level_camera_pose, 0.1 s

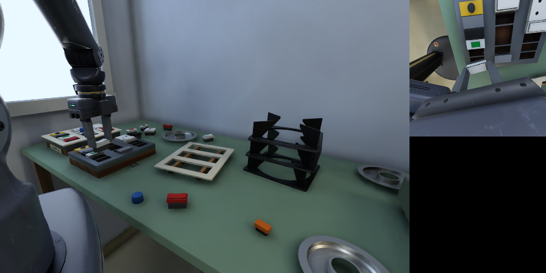R -293 187 515, 1 100 0, 38 0 93, 44. Base. Camera 1085, 0 32 95, 100 -1 0
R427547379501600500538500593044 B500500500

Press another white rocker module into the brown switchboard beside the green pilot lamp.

R423549381500600500552500585032
